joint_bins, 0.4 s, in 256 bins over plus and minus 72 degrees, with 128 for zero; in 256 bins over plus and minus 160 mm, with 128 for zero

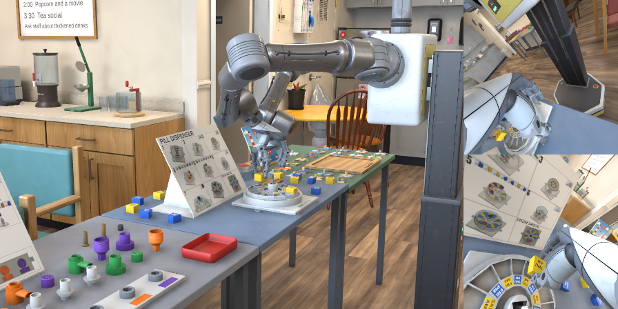R joints 88 24 -109 96 -127 76 -48, 557 -44 98, -1 0 -100, 89 -46 -1, 19, tips 14 25 134, 16 71 135, 7 49 68, -11 47 60. L joints 74 70 -101 110 -54 54 80, 406 200 201, 0 0 -100, 66 75 0, 53, tips 13 -16 134, 25 -86 136, 7 -86 136, -11 -86 131. Torso joints 822. Base. Camera -314 1921 600, 44 -88 -20, -89 -45 0

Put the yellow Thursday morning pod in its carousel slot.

127 128 128 128 127 128 129 8 128 128 128 128 128 128 128 128 128 128 128 128 128 128 128 128 128 128 128 132 128 128 128 128 128 128 128 128 128 128 128 128 128 128 128 128
